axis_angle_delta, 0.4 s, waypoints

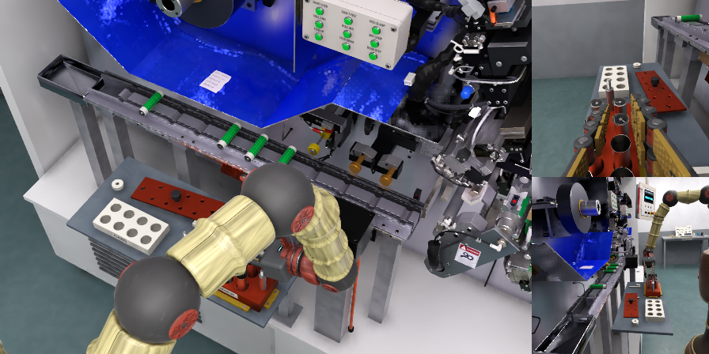R 493 269 112, -27 90 -33, 96 29 -1, 28. Base. Camera -29 -457 1428, 42 47 -78, 73 -68 -2

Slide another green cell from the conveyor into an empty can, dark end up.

position: 0.2 0.0 2.0; rotation: -0.39 -0.72 0.57 9.6
base: 0.0 0.0 0.0
